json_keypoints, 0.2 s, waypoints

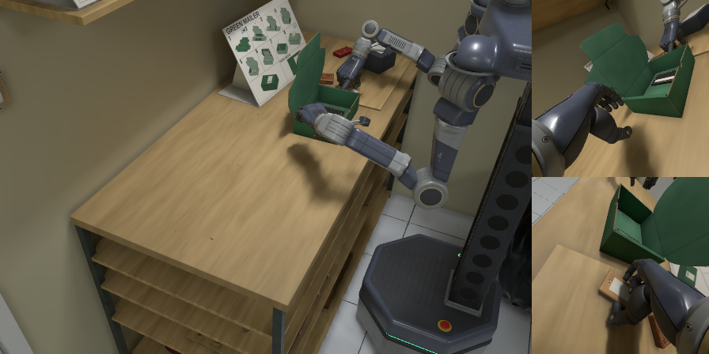R 480 -244 830, 0 -1 -100, 29 96 -1, 28, tips 17 18 107, 16 77 107, 6 44 66, -10 41 58, -21 41 53. L 483 151 914, 34 -36 -87, -59 63 -50, 45, tips 15 -17 124, 21 -77 125, 4 -77 125, -13 -78 121, -28 -80 109. Base. Camera 68 1361 1762, 33 -70 -64, -90 -43 0
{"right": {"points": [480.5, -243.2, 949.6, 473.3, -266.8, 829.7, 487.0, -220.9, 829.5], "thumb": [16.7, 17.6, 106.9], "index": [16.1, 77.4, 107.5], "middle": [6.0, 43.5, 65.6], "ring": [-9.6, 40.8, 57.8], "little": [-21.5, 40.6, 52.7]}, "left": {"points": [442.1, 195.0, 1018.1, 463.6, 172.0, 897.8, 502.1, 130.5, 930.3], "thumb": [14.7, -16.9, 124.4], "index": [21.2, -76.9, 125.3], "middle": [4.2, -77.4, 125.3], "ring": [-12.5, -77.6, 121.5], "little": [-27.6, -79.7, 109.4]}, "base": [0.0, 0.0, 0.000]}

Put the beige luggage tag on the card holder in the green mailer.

{"right": {"points": [480.1, -243.0, 961.9, 475.0, -259.7, 842.0, 484.6, -227.6, 841.8], "thumb": [16.8, 24.4, 105.2], "index": [17.2, 69.3, 105.7], "middle": [6.0, 44.5, 63.6], "ring": [-10.6, 41.8, 56.7], "little": [-21.4, 41.1, 51.4]}, "left": {"points": [441.7, 195.2, 1018.2, 463.2, 172.2, 897.8, 501.9, 130.6, 930.6], "thumb": [14.8, -17.0, 124.5], "index": [21.2, -77.5, 125.6], "middle": [4.2, -77.4, 125.2], "ring": [-12.5, -77.7, 121.5], "little": [-27.6, -79.9, 109.3]}, "base": [-0.1, 0.2, 0.000]}
